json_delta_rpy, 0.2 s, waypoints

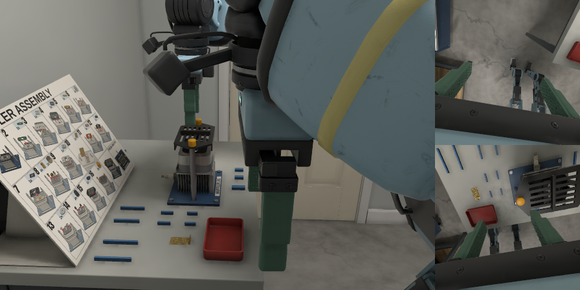R 510 -153 234, 1 1 -100, -3 -100 -1, 71. L 411 286 282, 0 0 -100, 0 -100 0, 110. Base. Camera 452 575 471, 1 -92 -39, -100 -1 0

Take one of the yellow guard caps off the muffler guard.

{"right": {"position": {"x": 4.4, "y": -23.6, "z": -10.3}, "rotation": {"roll": 0.0, "pitch": 0.0, "yaw": -0.2}, "grip": 0.35}, "left": {"position": {"x": 0.0, "y": 0.7, "z": -0.6}, "rotation": {"roll": 0.0, "pitch": 0.1, "yaw": 0.0}}, "base": {"forward": -0.1, "left": 0.2, "turn_left": 0.0}}
